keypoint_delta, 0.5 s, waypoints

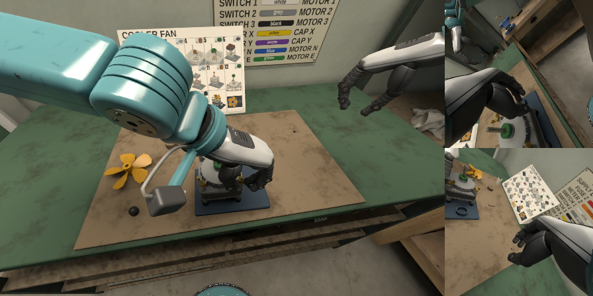R 288 198 300, 0 100 0, -71 0 71, 24, tips 15 28 125, 23 66 126, 6 67 126. L 39 269 150, 1 100 0, -96 1 -26, 18, tips 15 -28 125, 24 -65 125, 9 -57 121. Base. Head 0 48. Camera 400, 0 74 67, 100 0 0

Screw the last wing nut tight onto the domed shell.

R500500500t500500500i500500500m500500500 L499499500496500498504500502t500500500i500500500m499492503 B500500500
